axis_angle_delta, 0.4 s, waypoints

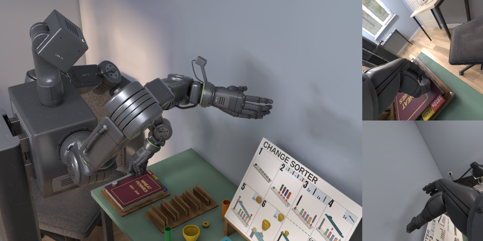R 509 -285 1394, 96 9 -27, 10 -99 5, 81, tips 13 -10 103, 18 89 104, 3 90 105, -11 90 102, -24 88 86. L 400 283 785, 0 0 -100, 100 -7 0, 12, tips 14 -27 104, 19 -53 105, 5 -51 104, -8 -35 47, -18 -35 43. Base. Camera -260 -1368 2208, 38 74 -56, 89 -46 -2

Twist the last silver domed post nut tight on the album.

right position: 0.0 0.0 0.0; rotation: -0.78 -0.31 0.55 0.1
left position: -0.1 0.1 0.0; rotation: 0.02 0.01 -1.00 9.7; gripper: 1.2; thumb: 0.0 0.1 0.0; index: 0.0 -0.1 0.0; middle: 0.0 -0.1 0.0; ring: 0.0 0.0 0.0; little: 0.0 0.0 0.0
base: 0.0 0.0 0.0
